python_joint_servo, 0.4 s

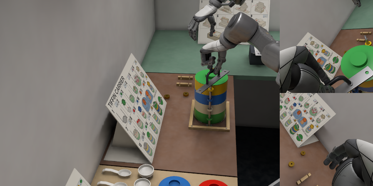R joints 108 87 -111 127 75 -38 45, 607 -286 264, 0 0 -100, 90 43 0, 71, tips 12 8 134, 25 95 135, 7 95 135, -11 95 131. L joints 94 73 -81 137 70 -58 63, 548 121 298, 0 0 -100, -84 54 0, 0, tips 17 -42 134, 18 -59 135, 7 -48 73, -11 -45 65. Torso joints 700. Base. Camera 539 1319 950, 21 -82 -53, -98 -20 -7
right.servo_j([1.879, 1.510, -1.936, 2.209, 1.314, -0.667, 0.785])
right.gripper.move(0.071)
right.move_thumb(0.012, 0.008, 0.134)
right.move_index(0.025, 0.095, 0.135)
right.move_middle(0.007, 0.095, 0.135)
right.move_ring(-0.011, 0.095, 0.131)
left.servo_j([1.649, 1.274, -1.419, 2.399, 1.218, -1.015, 1.092])
left.gripper.move(0.000)
left.move_thumb(0.017, -0.042, 0.134)
left.move_index(0.018, -0.059, 0.135)
left.move_middle(0.007, -0.048, 0.073)
left.move_ring(-0.011, -0.045, 0.065)
torso.move(0.700)
base.move(0.000, 0.000, 0.000)

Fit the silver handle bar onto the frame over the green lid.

right.servo_j([1.880, 1.511, -1.936, 2.208, 1.316, -0.667, 0.783])
right.move_thumb(0.012, 0.007, 0.134)
right.move_ring(-0.011, 0.096, 0.131)
left.servo_j([1.793, 1.092, -1.398, 2.368, 1.242, -1.282, 1.491])
left.move_thumb(0.017, -0.047, 0.133)
left.move_index(0.018, -0.055, 0.134)
